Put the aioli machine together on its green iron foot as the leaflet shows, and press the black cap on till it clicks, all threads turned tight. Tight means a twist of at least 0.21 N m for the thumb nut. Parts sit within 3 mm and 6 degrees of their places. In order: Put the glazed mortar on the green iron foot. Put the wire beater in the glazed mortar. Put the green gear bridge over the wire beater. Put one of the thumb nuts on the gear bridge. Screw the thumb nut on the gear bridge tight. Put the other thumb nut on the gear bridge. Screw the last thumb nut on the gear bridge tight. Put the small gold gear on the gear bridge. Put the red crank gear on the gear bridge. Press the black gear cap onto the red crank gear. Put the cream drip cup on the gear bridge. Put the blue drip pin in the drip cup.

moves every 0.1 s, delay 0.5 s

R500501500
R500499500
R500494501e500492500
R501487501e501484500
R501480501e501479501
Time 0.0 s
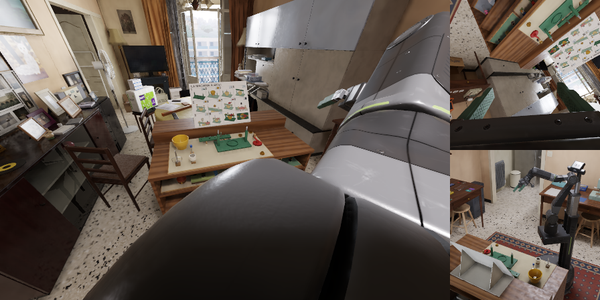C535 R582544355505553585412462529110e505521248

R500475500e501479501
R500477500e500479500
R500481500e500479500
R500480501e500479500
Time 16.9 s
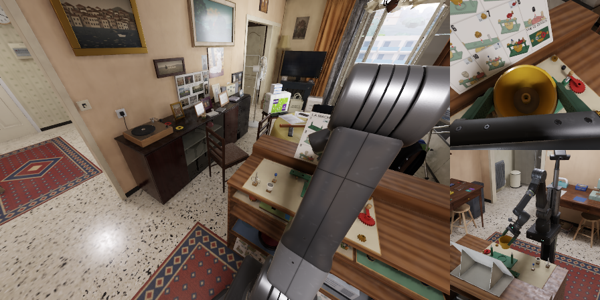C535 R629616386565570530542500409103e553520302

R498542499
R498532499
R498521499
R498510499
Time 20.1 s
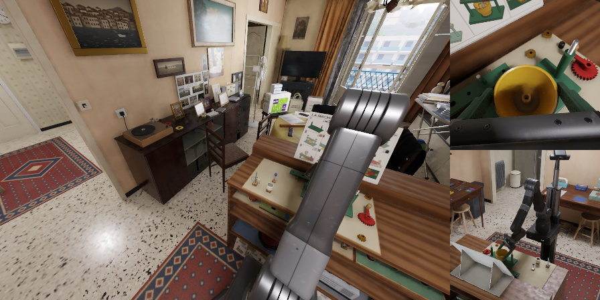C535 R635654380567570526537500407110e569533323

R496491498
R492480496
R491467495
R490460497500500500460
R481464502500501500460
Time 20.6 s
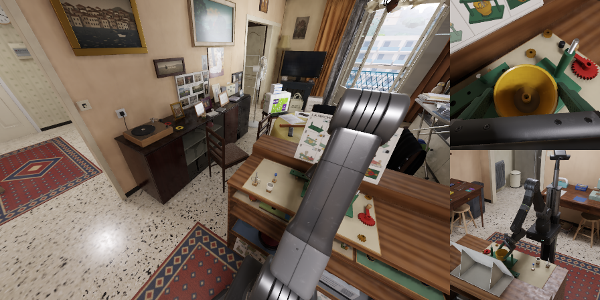C535 R635654379567570526537500407110e569533323

R468474508500501500460
R456487512
R449496514500501501460
R447502514500501501460
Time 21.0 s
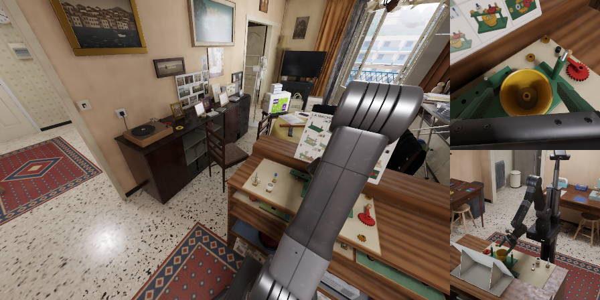C535 R632643378567570526537500407110e565528317

R447504514500501501460
R447505514500501501460
R447505514500501501466
R447505514
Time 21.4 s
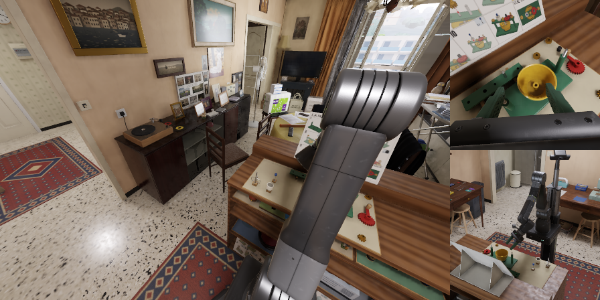C535 R617633382567570525536500407070e554522310

R446506514499500501500
R446507514499501501500
R447506514500501501500
R448506514
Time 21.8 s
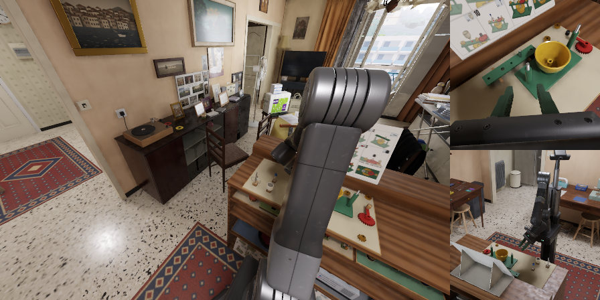C535 R594635389566571524534500406031e546522314

R449506514500501501500
R452507513
R457506511500500502500
R467505508
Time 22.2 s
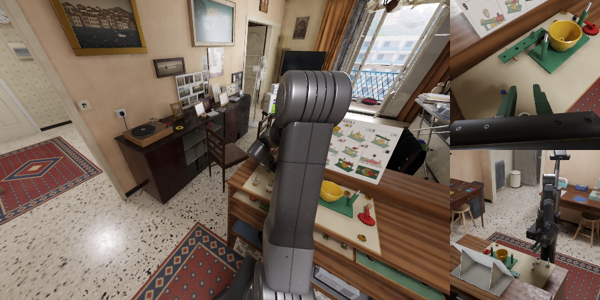C535 R571637396566571523533500406028e537524320

R479503505500501501500
R490502502
R497501500500500500500
hold
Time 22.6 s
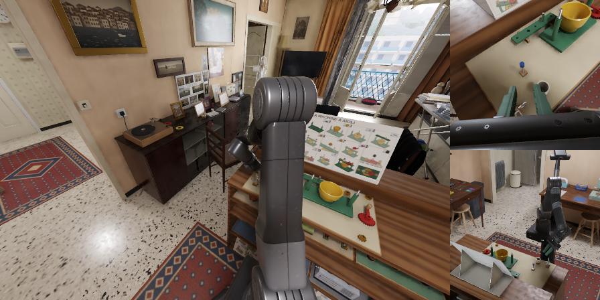C535 R550639402566572522532500405028e528527327

hold
hold
hold
R502500498
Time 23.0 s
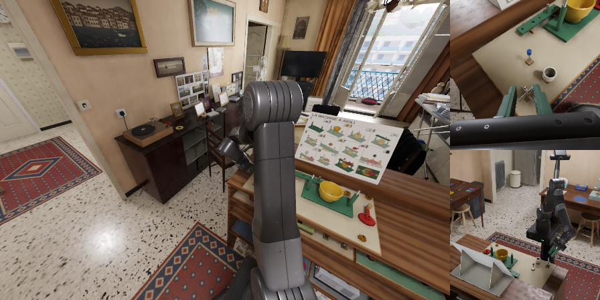C535 R542640404565573521531500405028e524530330

hold
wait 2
R502506500
R504513501
R506517501
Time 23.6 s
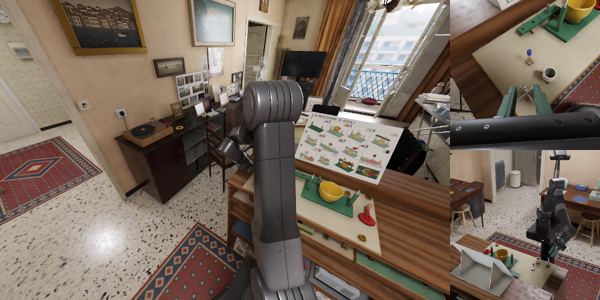C535 R542640404565573521531500405028e523530330

R506517500
R506517500
R505517500
R505515501
R504512500
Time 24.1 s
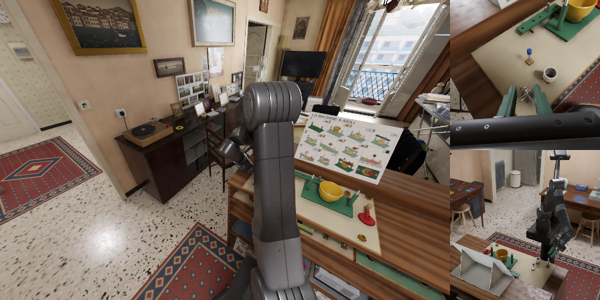C535 R543643405565573521531500405028e524531332

R503507499
hold
hold
R500500499500500500472
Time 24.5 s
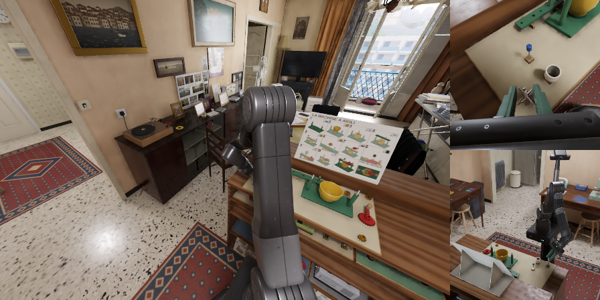C535 R545650405565573521531500405028e524534337

hold
hold
hold
hold
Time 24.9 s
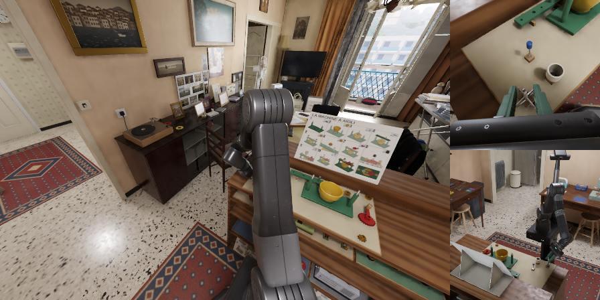C535 R546653406565573521531500405028e524535339

hold
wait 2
R500492499
R501481498
R507470496
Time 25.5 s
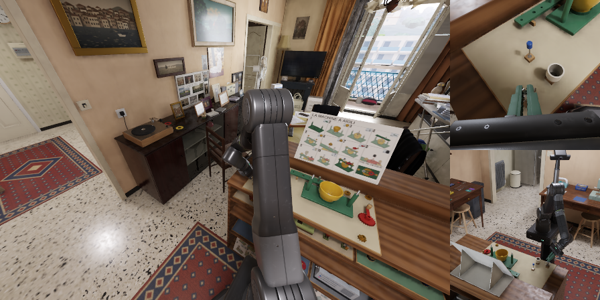C535 R546653406565573521531500405006e524536339

R515465494
R526466491
R536470489
R543475487
R546479486500499500500
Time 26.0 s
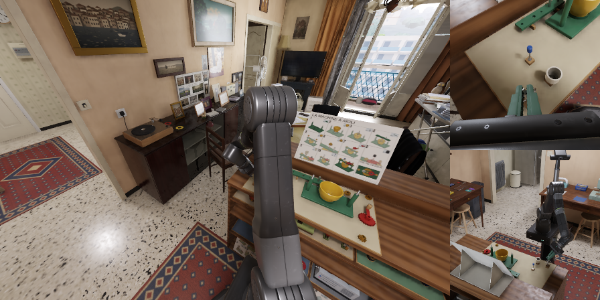C535 R547648405565573521531500405006e525534336

R547483485
R547486485
R548489485
R548491485
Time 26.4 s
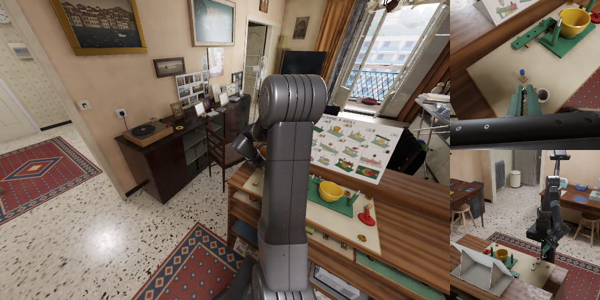C535 R559634402565573521531500405006e530526325

R549493485
R549495485
R549498484
R549500484
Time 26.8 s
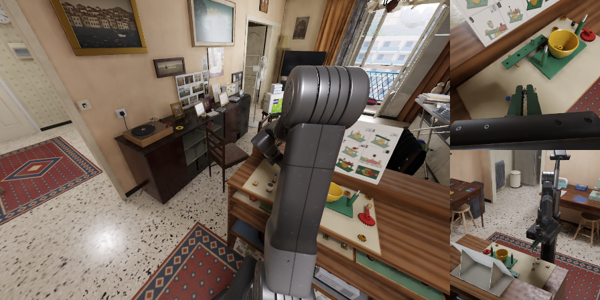C535 R579626396565573522532500405006e538522314

R549504485
R548508485
R546514486501499500500
R543520487
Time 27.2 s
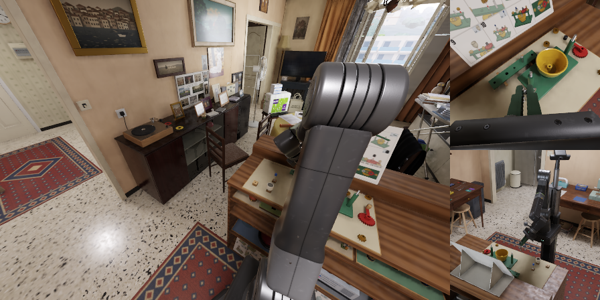C535 R600624390565573522532500405006e544520308

R534527489
R523529492500500499500
R512525496
R504519498
